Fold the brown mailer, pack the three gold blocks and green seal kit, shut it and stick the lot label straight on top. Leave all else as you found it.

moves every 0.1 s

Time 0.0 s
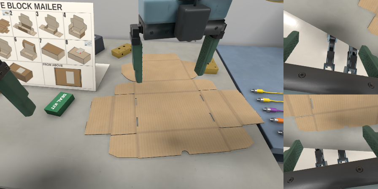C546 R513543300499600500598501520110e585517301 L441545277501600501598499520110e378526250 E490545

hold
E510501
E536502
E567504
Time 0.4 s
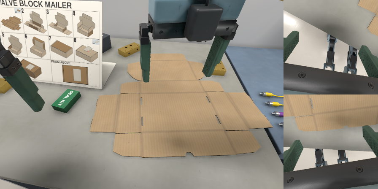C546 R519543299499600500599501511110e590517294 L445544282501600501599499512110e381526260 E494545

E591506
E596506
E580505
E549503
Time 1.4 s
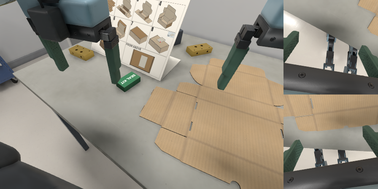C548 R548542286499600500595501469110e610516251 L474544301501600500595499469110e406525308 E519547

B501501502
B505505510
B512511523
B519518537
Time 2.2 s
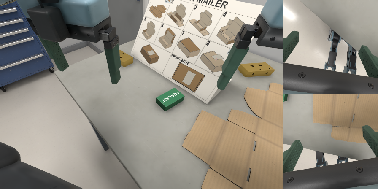C548 R547542286499600500595501469110e613516245 L474544301501600501595499469110e410525307 E519547

B536536571
B534534569
B531531563
B527527555
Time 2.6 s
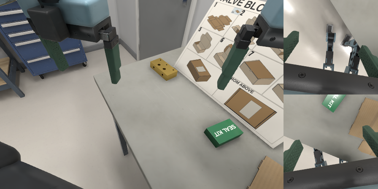C548 R548542286499600500595501469110e612516246 L474544301501600500595499469110e409525307 E519547

B521521543
B515514530
B508507516
hold
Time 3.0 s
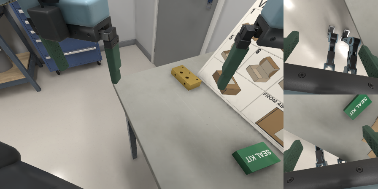C548 R548542286499600500595500469110e611516250 L474544301501600500595499469110e406525307 E519547

hold
hold
hold
hold
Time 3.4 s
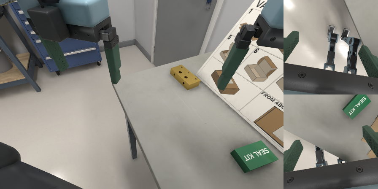C548 R548542286499600500595501469110e610516251 L474544301501600500595499469110e406525307 E519547

hold
hold
R523508490501505500470e521493474 L518508514500494499470e505490500
R546516480501509501500e539494450 L537517528500487497500e514479500
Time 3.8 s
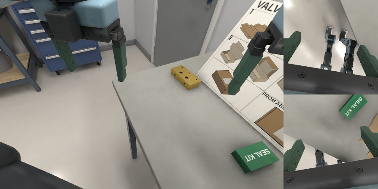C548 R555544283499600501593501464096e615515247 L479547305502600500597498475096e407524307 E519547

R557519474501511502500e543507445 L545520533501485497500e521483502
R555519474501511501500e537519449 L544519534501485496500e527496507
R552519476501511500500e531522449 L542519535501485496500e531505510
R552519477501511500500e526523447 L542520534501485496500e534508510
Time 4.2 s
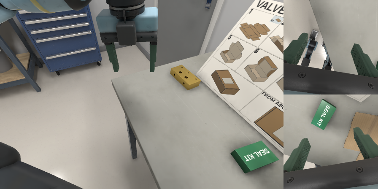C548 R578553272498600503586503449080e631521223 L498555320507600502600493498080e418520310 E519547

R554519476501511501500e521523445 L544520534501485496500e536507508
R553519475501511501500 L544520533501485496500e537508506
R553519475501511500500 L544520534501484496500e539509504
R552518476501511500500 L543520534501485496500e541509502
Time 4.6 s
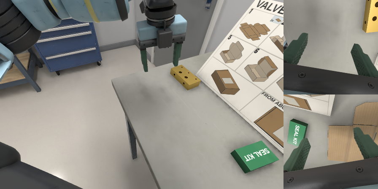C548 R602561262497600505576506436080e639531199 L516563336512599504597488521080e435524313 E519547

R553518476501511501500 L544520534501485496500e543515500
R553519478501511501500e499511473 L543520533501485496500e546515497
R553518483501511500500e496515465 L542520531501485496500
R553516489502511500500 L539518530501486496500
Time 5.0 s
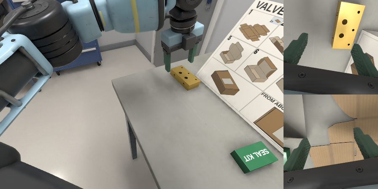C548 R626569254497600508564508424080e639539179 L534572350516599507589483542080e455529312 E519547

R554513501503517501500 L526513520501491497500
R555509516503524501500 L511504508
R551506529503527501500
R547503539504528501500e505495533 Le499500501
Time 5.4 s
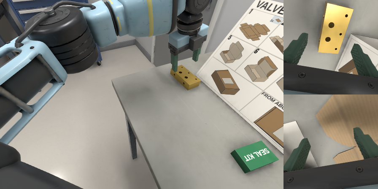C548 R649573262498599512533512407080e639540180 L539574354517598509587481546080e464532310 E519547

R545502544504527501500e504492540 Le499500501
R545501546504527501500
R543500545503526501500
R540500543503524501500
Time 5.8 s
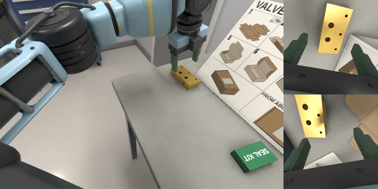C548 R669574281501599517494517402080e639538200 L539574354517598509587481546080e464532310 E519547

R528500532503518500500
R511500515502508499500
R501498504501502499500
L500499499
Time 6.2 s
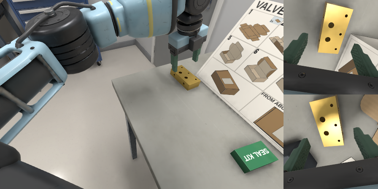C548 R674574287503598519482519403080e638537210 L539574354517598509587481546080e464532310 E519547

R499499502
hold
R500503502500500500497 L501503501500499500497
R503516504 L504516502
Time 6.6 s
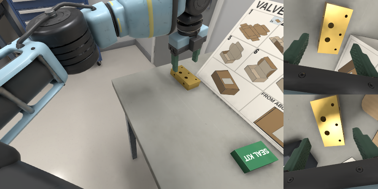C548 R674576288504598519482519403077e638537210 L539575354517598509586480547077e464532310 E519547

R505529506 L506530504
R503533507 L507533505
R502528506 L505528504
R501522504 L504522501
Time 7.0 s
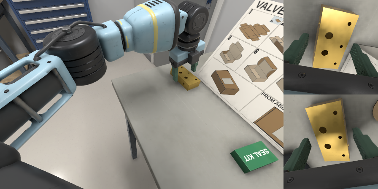C548 R676589290503598519482519403077e638541212 L542588356517598509586481547077e467539309 E519547

R500517503501500500460 L503517501500500500460
R500509501500500500460 L501508501500500500460
R501502500500500500460 L501503501500500500460
R501500501500500500460 L500503500500500500460
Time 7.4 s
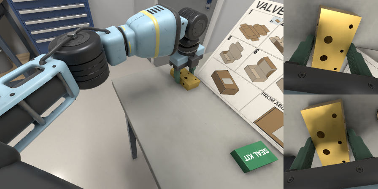C548 R676592291503598519482519403058e638543213 L542591356517598509586481547058e469541309 E519547

R500499500500500500490 L500501500500500500490
R500494500500500500490 L500496500500500500490e500494501
R500486500500500500490e500491500 L500486500500500500490
R500473500 L498465500
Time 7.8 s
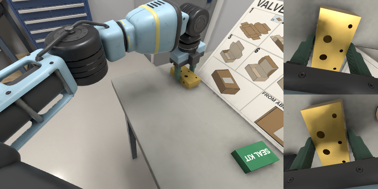C548 R675587290503598518482518403058e637541212 L542587356516598508586482547057e468539309 E519547

R499463499 L491452500501501500490
R499460498 L471460501501504501490
R499463499501500500490 L451476503500508502490e451487515
R498478500501500500490 L439490506499510502500e439494514
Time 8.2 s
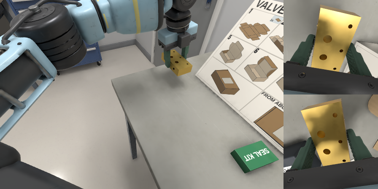C548 R675573290503598519482520404057e637535214 L527573357515598509590483539057e457531312 E519547

R499493499500500499490 L435498505499510502500e439499511
R500500499 L435502504499510503500e442505506
R500498500500500500500 L435500504499511503500e444503501
L434502504499511503500e446503497
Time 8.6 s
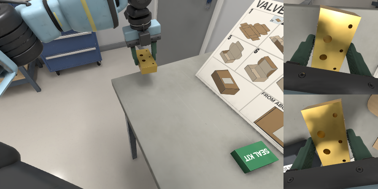C548 R675572290503598519482519403057e637535214 L499573358513599505596486524057e431532314 E519547

L435502504499511503500e450504494
L435502505499511502500e453504492
L435501505499511502500e454503488
R500498499 L435501504500510503500e457503486
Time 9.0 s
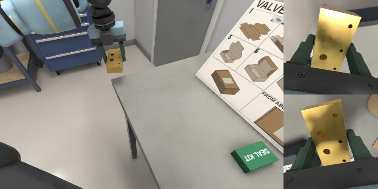C548 R675572290503598519482519403057e637535214 L471575360510599503599490508057e410534310 E519547

L435501504500510503500e459502484
L435501504499511503500e464504483
L436500505499511503500e467502483
L437501504500510503500
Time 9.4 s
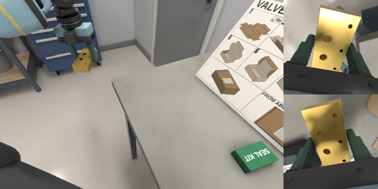C548 R675572290503598519482519403057e637535214 L442576361506600501600495492057e393535303 E519547

L435501504500510502500
L435500504499511502500
L437501505499511503500
L437501505500510503500e482501486
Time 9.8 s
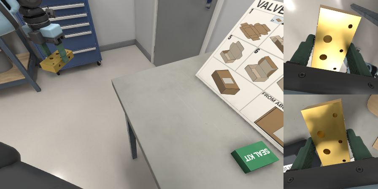C548 R675572290503598519482519403057e637535214 L414577363502600500597498476057e382537295 E519547

L442500504500509503500e485499488
L466499502500506502500e492499493
Le498499498
hold
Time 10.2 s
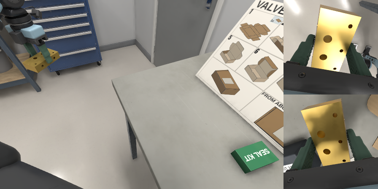C548 R675573290504598519482519403057e637535214 L401577364500600500595500469057e378537292 E519547

L502498500
hold
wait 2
R500498499
hold
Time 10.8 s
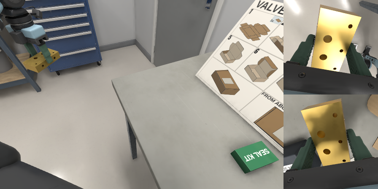C548 R675573290504598519482519403057e637535214 L401577364500600500595500469057e379537292 E519547

hold
R497498497500499500500
R483497485499492500500
R467497473497486499500
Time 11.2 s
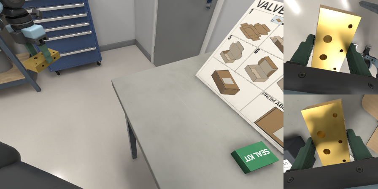C548 R670572286503598517490518402057e638535210 L401577364500600500595500469057e378537291 E519547

R458497465496482499500
R453497461495479500500
R451497459494477500500
R450497459494477499500
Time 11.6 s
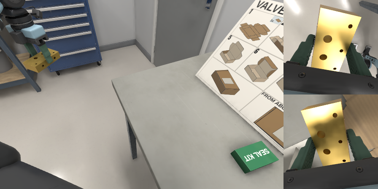C548 R650571269500599511522510403057e640538191 L401577364500600500595500469057e379537292 E519547

R449498460494478499500
R448498461494478500500
R446498467494478500500
R442499475495481499500
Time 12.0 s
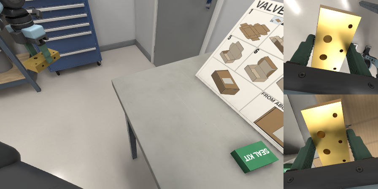C548 R627571253500600503552503415057e639540179 L401577364500600500595500469057e379537292 E519547

R439501486496487500500
R439502497498494500500
R438502507e503491532 Le499500500
R438503513e502488544
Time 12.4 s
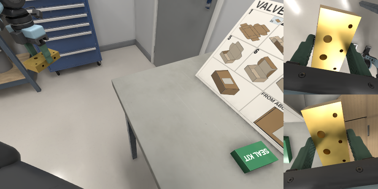C548 R600572253501600501559500419057e639538187 L401577364500600500595500469057e379537292 E519547

R438503515e500487552
R438503516e495487560
R438503516e488484565
R438504516e482485567
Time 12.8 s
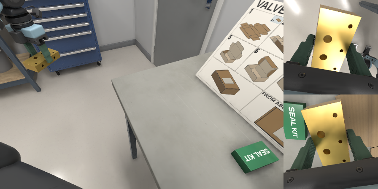C548 R573574259501600500559500419057e637531212 L401577364500600500595500469057e379537292 E519547

R438503516e475487568
R438503516e468489567
R437503516e459487565
R437503516e454489560
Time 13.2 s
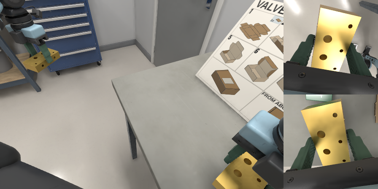C548 R546576265500600500559499419057e623526241 L401577364500600500595500469057e379537292 E519547

R446511514e458496548
R464526509
R481533504
R493529502
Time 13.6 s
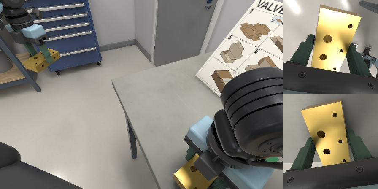C548 R532587268500600500559500419057e609529256 L401577364500600500595500469057e379537292 E519547

R498519500
hold
R500501499
hold
hold
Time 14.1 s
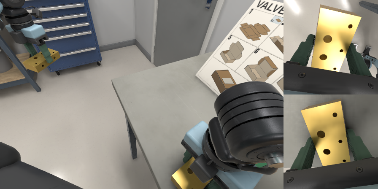C548 R532590269499600500559501419057e609532257 L401577364500600500595500469057e379537292 E519547

R500502499500500499515
R500502499500500499512
hold
hold
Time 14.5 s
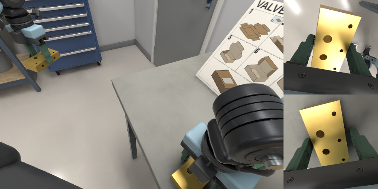C548 R532591268500600500559500419069e609532257 L401577364500600500595500469057e379537292 E519547

R500498500
R500494500
R503482500500499500460
R507465500500499500460e507479490
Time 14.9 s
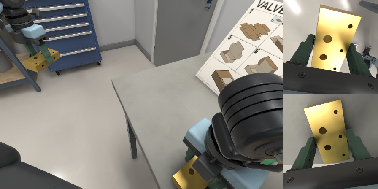C548 R533585268500600500559500420048e609530256 L401577364500600500595500469057e379537292 E519547

R521463500500494500460e517482480
R541477501499486500460e533498467
R556491501499481500500e540510457
R560497501499480500500e538513453
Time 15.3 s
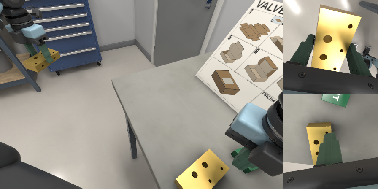C548 R552576270500600500575500434000e621528243 L401577364500600500595500469057e379537292 E519547

R560498501499480500500e533513451
R560497501500480500500e527512451
R559497501500480499500e521511455
R560497501500480499500e516508457
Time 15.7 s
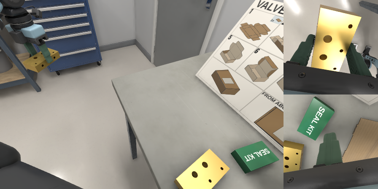C548 R578575271499600500592501460000e634533222 L401577364500600500595500469057e379537292 E519547

R546499501500485499500
R522499500500493499500
R504500500
hold
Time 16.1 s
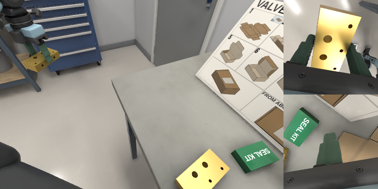C548 R587574271500600500595500469000e637534213 L401577363500600500595500469057e379537292 E519547

R500500500500500500500
hold
R500500500
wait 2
R500501501
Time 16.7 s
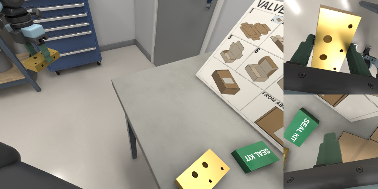C548 R587574271500600500595500469000e637534214 L401577363500600500595500469057e379537292 E519547

hold
hold
hold
B498499497
B493495490
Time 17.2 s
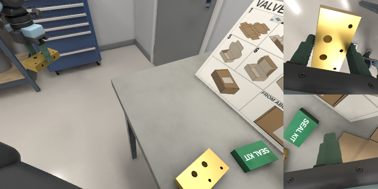C548 R587575271500600500595500469000e637534214 L401577363500600500595500469057e378537291 E519547

B486489479
B479483467
B472479457
B466475449
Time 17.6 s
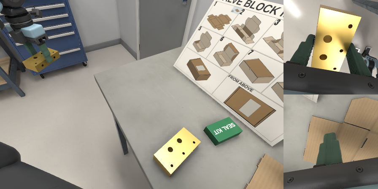C548 R587575271500600500595500469000e635534219 L401577363500600500595500469057e376537291 E519547

B461472442
B457470437
B455469433
B454468431
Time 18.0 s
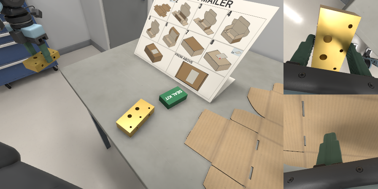C548 R587575271500600500595500469000e635534221 L401577363500600500595500469057e375537292 E519547

B454468431
B456469434
B458471437
B463474444
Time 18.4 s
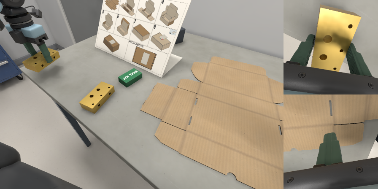C548 R587575271500600500595500469000e635535220 L401576363500600500595500469057e375537292 E519547

B467477451
B473480459
B480485468
B487490480
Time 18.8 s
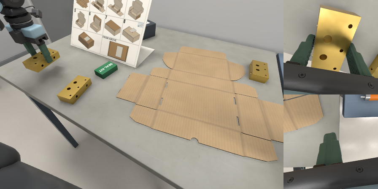C548 R587575272500600501595500469000e636535217 L401576364500600500595500469057e377537292 E519547

B494495491
hold
hold
hold
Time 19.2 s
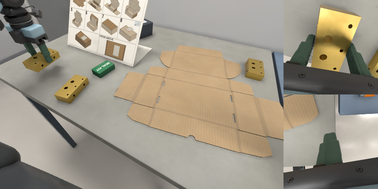C548 R587575271500600500595500469000e637534214 L401577363500600500595500469057e379537291 E519547

hold
hold
hold
hold
R504510512 L498515497500499500500
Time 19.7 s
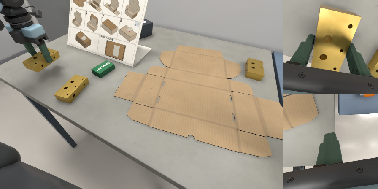C548 R587575271500600500595500469000e637534214 L401577363500600500595500469057e379537292 E519547

R508519524500499500500 L496531495
R509523530 L496533497500499500500
R508521528 L499523499
R505513516 L500511500
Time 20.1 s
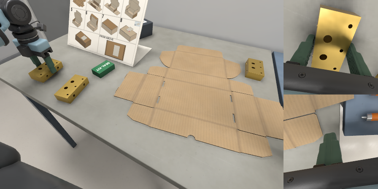C548 R590583283500600500595500470000e635538220 L400589362500600500595500470057e376541289 E519547

R502504505
L500503499
hold
hold
